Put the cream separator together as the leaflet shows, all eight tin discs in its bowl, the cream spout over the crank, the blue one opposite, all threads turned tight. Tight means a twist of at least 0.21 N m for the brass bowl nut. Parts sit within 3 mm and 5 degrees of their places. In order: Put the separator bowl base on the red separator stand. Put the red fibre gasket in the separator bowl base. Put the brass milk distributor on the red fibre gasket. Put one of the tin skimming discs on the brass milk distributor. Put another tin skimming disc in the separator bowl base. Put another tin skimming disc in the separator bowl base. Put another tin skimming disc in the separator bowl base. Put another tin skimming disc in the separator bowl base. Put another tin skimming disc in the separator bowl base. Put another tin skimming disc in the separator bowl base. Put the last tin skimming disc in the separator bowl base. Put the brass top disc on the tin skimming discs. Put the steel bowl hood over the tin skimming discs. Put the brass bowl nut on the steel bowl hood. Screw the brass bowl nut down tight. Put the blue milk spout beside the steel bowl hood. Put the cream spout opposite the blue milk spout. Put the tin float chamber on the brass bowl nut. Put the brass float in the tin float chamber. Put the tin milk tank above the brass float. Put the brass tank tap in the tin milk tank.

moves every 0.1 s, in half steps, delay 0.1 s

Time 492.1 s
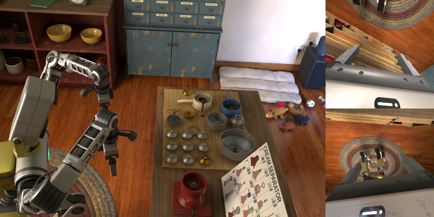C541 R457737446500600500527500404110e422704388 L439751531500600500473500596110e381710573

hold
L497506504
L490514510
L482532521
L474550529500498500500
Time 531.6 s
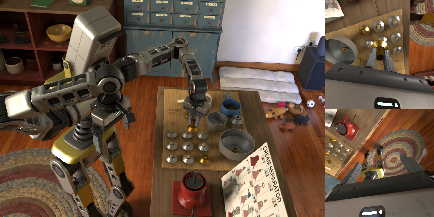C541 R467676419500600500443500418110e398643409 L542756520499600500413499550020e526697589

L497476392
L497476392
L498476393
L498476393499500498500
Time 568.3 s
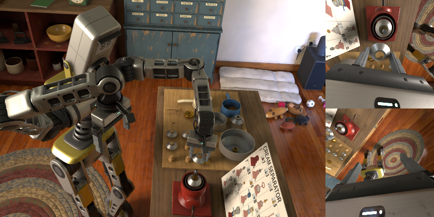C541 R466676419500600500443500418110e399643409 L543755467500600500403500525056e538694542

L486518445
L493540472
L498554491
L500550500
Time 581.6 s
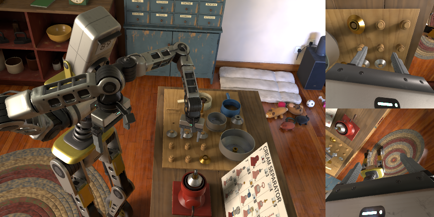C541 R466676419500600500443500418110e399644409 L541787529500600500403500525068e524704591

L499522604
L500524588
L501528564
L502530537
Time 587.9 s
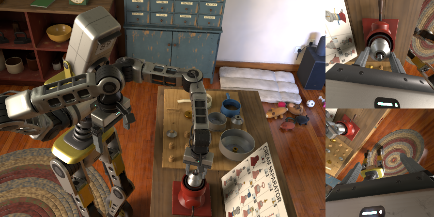C541 R466676419500600500443500418110e399644409 L541767457500600500403500525056e536699528

L500520500
L500522500
L500522500
L500516500
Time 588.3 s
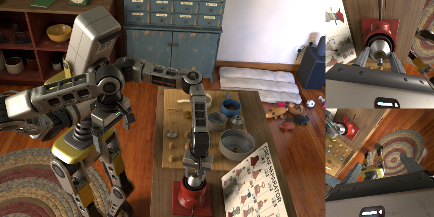C541 R466676419500600500443500418110e399644409 L540772457500600500403500525056e536701528

hold
hold
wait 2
L500500500500500500512
hold
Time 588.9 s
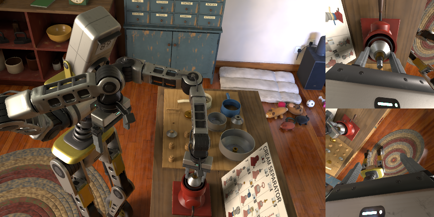C541 R466676419500600500443500418110e399644409 L540773457500600500403500525056e535702528

hold
hold
L500494500
L500482500
L502472506
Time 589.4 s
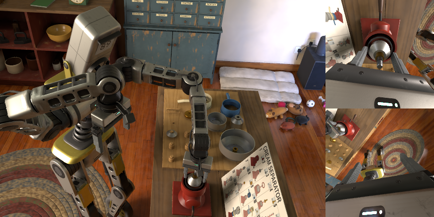C541 R466676419500600500443500418110e399644409 L540773457500600500403500525068e536702528

L503470516
L508482535
L512502560
L519522583
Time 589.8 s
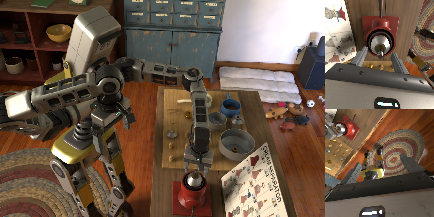C541 R466676419500600500443500418110e399644409 L541767461500600500403500525068e537699532

L522534596
L522538603
L522536606e498506595
L522534606e489504594
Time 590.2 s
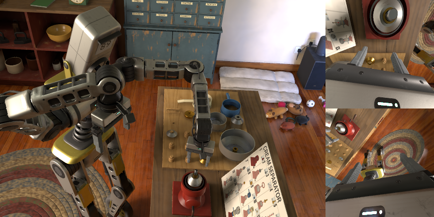C541 R467676419500600500443500418110e399644409 L546773480500600500403500525068e538701550

L524532605e484508588
L524532605e478506587
L523530608
L523526608
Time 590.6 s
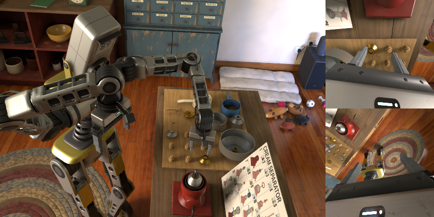C541 R466676419500600500443500418110e399644409 L551781503500600500403500525068e535702570

L523526608
L523524608
L525520609
L523520608
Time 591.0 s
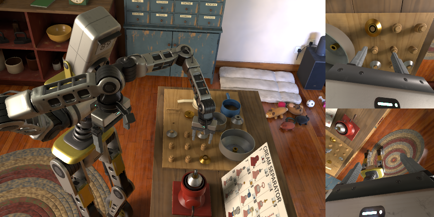C541 R466676419500600500443500418110e399644409 L556786526500600500403500525068e527704587

L523520600
L518524586
L514528561
L509532536
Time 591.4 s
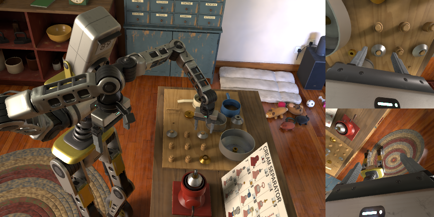C541 R466676419500600500443500418110e399644409 L560791547500600500403500525068e519704598

L504532515
L500524503
hold
hold
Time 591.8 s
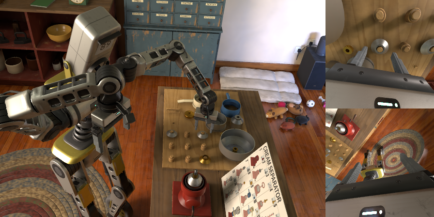C541 R467676419500600500443500418110e399644409 L561797552500600500403500525068e519705598

hold
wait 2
L500510500
L500520500
L500530500
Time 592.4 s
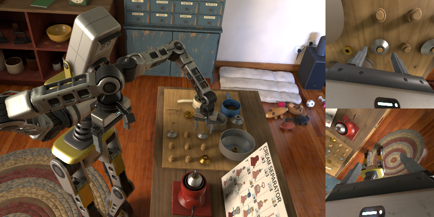C541 R466676419500600500443500418110e399644409 L561798552500600500403500525068e519706598

L502532499
L500528500
L500518500
L500508500
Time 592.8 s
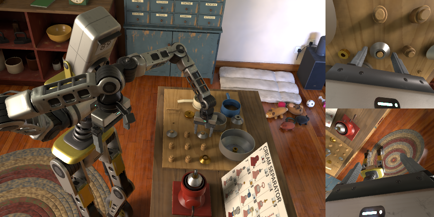C541 R467676419500600500443500418110e399644409 L561804552500600500403500525068e521707595

Le503492497
hold
hold
hold
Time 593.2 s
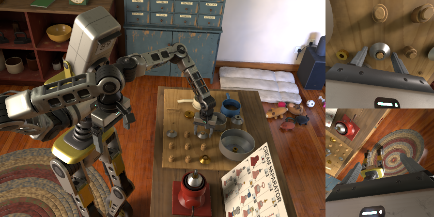C541 R466676419500600500443500418110e399644409 L561805552500600500403500525068e522707594

L500500500500500500486
hold
hold
hold
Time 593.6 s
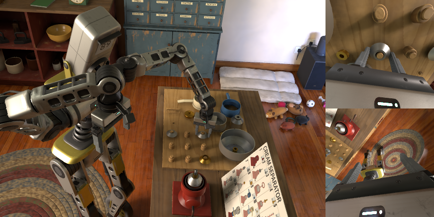C541 R466676419500600500443500418110e399644409 L561805552500600500403500525056e522707594

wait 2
L500490500
L499474498
L499452496
L498436488
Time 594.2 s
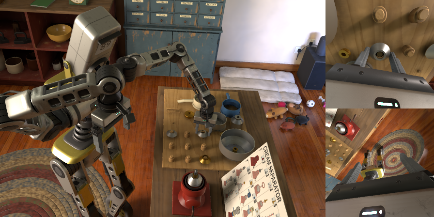C541 R467676419500600500443500418110e399644409 L561801552500600500403500525056e521706596

L493430467
L486432442
L482438421
L481446410
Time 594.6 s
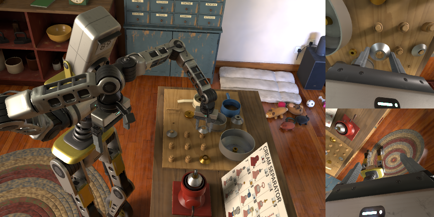C541 R466676419500600500443500418110e399644409 L559787543501600500403501525056e519704597

L480454403
L479458401
L479460401e542484437
L479460401e537480431
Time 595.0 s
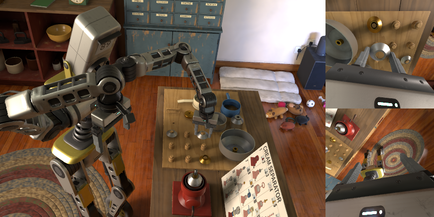C541 R467676419500600500443500418110e399644409 L555777523500600500403500525056e526702588

L479460401
L477460402
L479458401
L479458401
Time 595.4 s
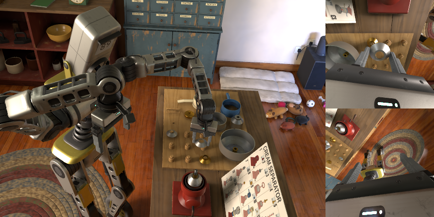C541 R467676419500600500443500418110e399644409 L550768502500600500403500525056e534699573

L479460401
L479460401
L479460401e505480408
L479462401e498476406
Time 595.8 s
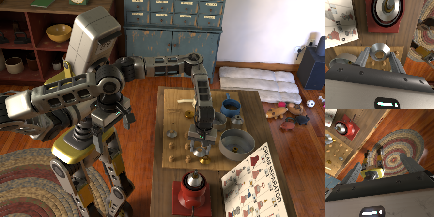C541 R467676419500600500443500418110e399644409 L545759480500600500403500525056e538696554

L480470406
L482482414
L487502436498500501500
L493526459
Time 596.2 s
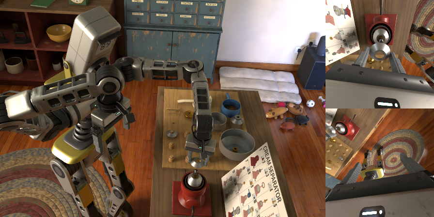C541 R466676419500600500443500418110e399644409 L541754461500600500403500525056e537692534

L498548481
L499558493
L500550500
L500532500
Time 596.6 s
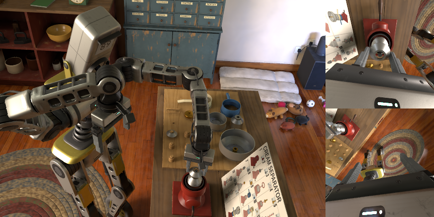C541 R467676419500600500443500418110e399644409 L541764457500600500403500525056e536697528

L498516501
hold
hold
hold
hold
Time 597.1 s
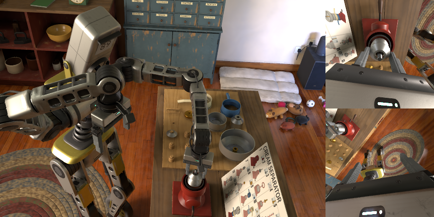C541 R466676419500600500443500418110e399644409 L540767457500600500403500525056e536699528

L500502500
L500508500
L500514500
L500516500
L500518500
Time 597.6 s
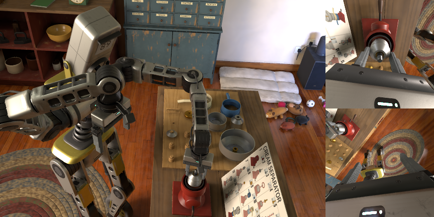C541 R466676419500600500443500418110e399644409 L540769457500600500403500525056e536700528

L500518500
L500512500
hold
hold
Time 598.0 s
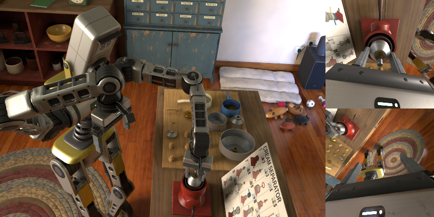C541 R466676419500600500443500418110e399644409 L540772457500600500403500525056e536701528

hold
hold
L500500500500500500512
hold
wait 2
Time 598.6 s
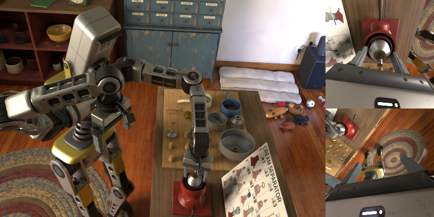C541 R466676419500600500443500418110e399644409 L540772457500600500403500525068e536701528

L500494500
L500482500
L498466504
L497454513
L494462533
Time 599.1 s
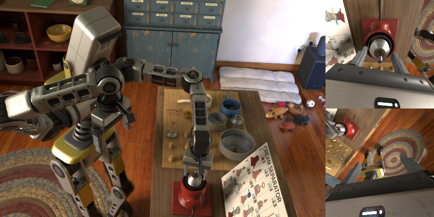C541 R467676419500600500443500418110e399644409 L540768458500600500403500525068e536700529

L488482561
L481506585
L480522599
L478532606e501504600
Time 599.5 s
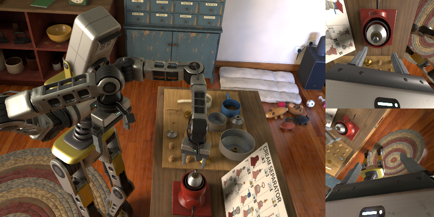C541 R466676419500600500443500418110e399644409 L538764470500600500403500525068e538697541

L478536609e494506600
L478536609e486508597
L476534610
L476532607
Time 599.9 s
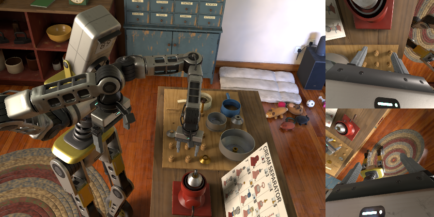C541 R466676419500600500443500418110e398643409 L533771492500600499403500525068e537698563

L476530607
L476530610
L476528610
L478528609
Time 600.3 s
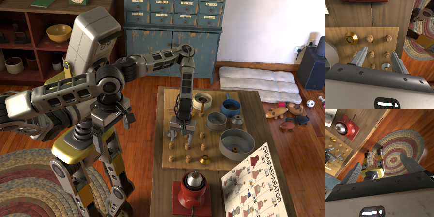C541 R466676419500600500443500418110e399644409 L528778516500600499403500525068e528701585

L478528609
L478530609
L478534606
L483542586
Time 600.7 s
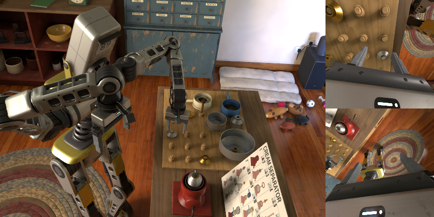C541 R466676419500600500443500418110e399644409 L523784539500600499403500525068e510704606

L488552559
L494550531
L497540513
L500526503
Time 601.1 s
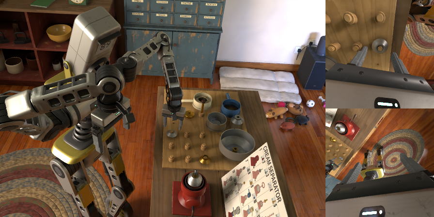C541 R466676419500600500443500418110e399644409 L520794553500600500403500525068e501703612

L500512500
hold
hold
hold
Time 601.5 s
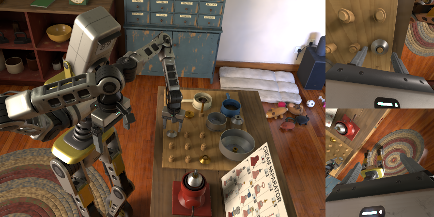C541 R466676419500600500443500418110e399644409 L520797553500600500403500525068e503703611

hold
L500508500
L500520500
L500530500
L502532499
L500526500
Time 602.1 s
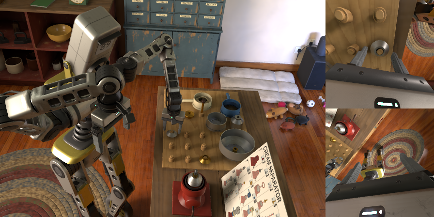C541 R466676419500600500443500418110e399644409 L520801553500600500403500525068e505704610

L500518500
hold
hold
L500500500
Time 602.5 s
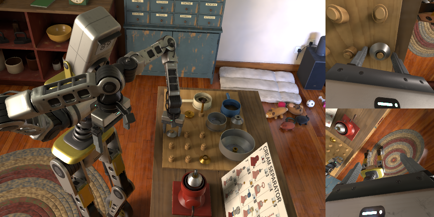C541 R466676419500600500443500418110e399644409 L520805553500600500403500525068e508705608

L500500500500500500486
hold
hold
hold
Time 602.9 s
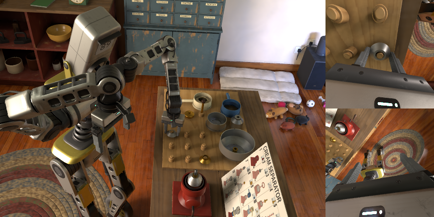C541 R466676419500600500443500418110e399644409 L520805553500600500403500525056e508705608

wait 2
L500490500
L499474498
L501452494
L504436489
L509430467
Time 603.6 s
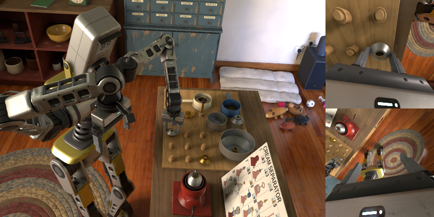C541 R467676419500600500443500418110e399644409 L520800553500600500403500525056e505704610

L512432441
L517438419
L519446410
L520454404
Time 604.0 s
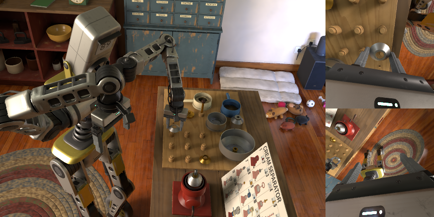C541 R466676419500600500443500418110e399644409 L523785541500600500403500525056e509703607

L521458403
L521460400
L521460400
L521460400
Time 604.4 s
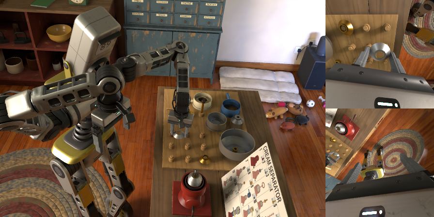C541 R467676419500600500443500418110e399644409 L527776521500600500403500525056e525703591

L521460400
L521460400
L521460403
L521458403
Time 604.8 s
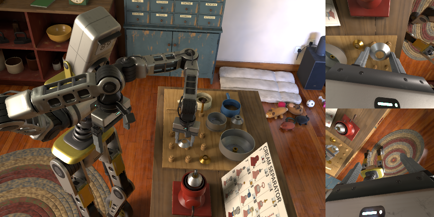C541 R466676419500600500443500418110e399644409 L532767499500600500403499525056e535701570

L523458401e514478401
L521460400
L520462401
L521470405
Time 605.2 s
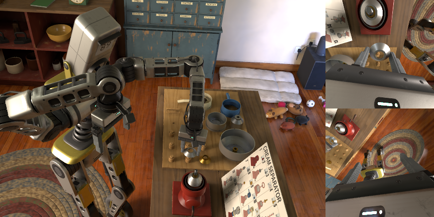C541 R466676419500600500443500418110e399644409 L536758478499600500403499525056e538697550

L520482414
L514504435
L509526457
L505548481
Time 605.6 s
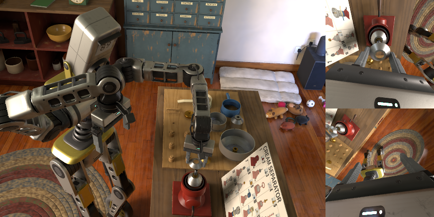C541 R466676419500600500443500418110e399644409 L540754460499600500403499525056e536696532

L503558495
L501550502
L501534502
L500516500
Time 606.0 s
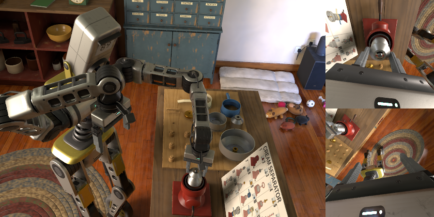C541 R467676419500600500443500418110e399644409 L541765457499600500403499525056e536701529

hold
L500500500
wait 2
L500504500
L500508500
